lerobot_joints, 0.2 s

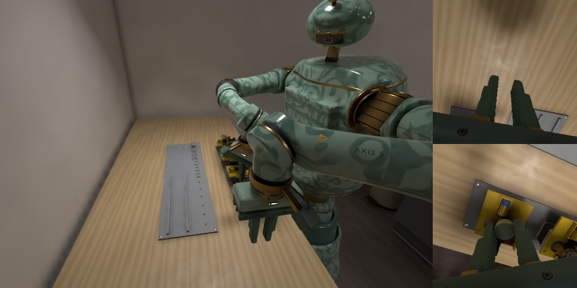R joints 95 -8 -93 89 -128 106 30, 377 118 85, 0 0 -100, 55 -83 0, 23. L joints 125 73 -115 115 129 -103 -17, 429 365 147, 0 -1 -100, 100 0 0, 18. Torso joints 282. Base. Camera 567 620 495, -16 -87 -47, -99 17 1
{"right_j1.pos": 95.2, "right_j2.pos": -7.8, "right_j3.pos": -93.2, "right_j4.pos": 89.2, "right_j5.pos": -127.9, "right_j6.pos": 105.9, "right_j7.pos": 30.2, "right_grip.pos": 21, "left_j1.pos": 124.8, "left_j2.pos": 72.9, "left_j3.pos": -115.2, "left_j4.pos": 115.5, "left_j5.pos": 128.6, "left_j6.pos": -103.5, "left_j7.pos": -16.8, "left_grip.pos": 17, "t1.pos": 281.9, "forward.pos": 0.0, "left.pos": 0.0, "turn_left.pos": 0.0}

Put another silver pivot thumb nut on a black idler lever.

{"right_j1.pos": 92.2, "right_j2.pos": -7.7, "right_j3.pos": -90.4, "right_j4.pos": 89.1, "right_j5.pos": -133.0, "right_j6.pos": 110.2, "right_j7.pos": 58.6, "right_grip.pos": 12, "left_j1.pos": 124.8, "left_j2.pos": 72.9, "left_j3.pos": -115.2, "left_j4.pos": 115.4, "left_j5.pos": 128.6, "left_j6.pos": -103.4, "left_j7.pos": -16.8, "left_grip.pos": 17, "t1.pos": 281.9, "forward.pos": 0.0, "left.pos": 0.0, "turn_left.pos": 0.0}
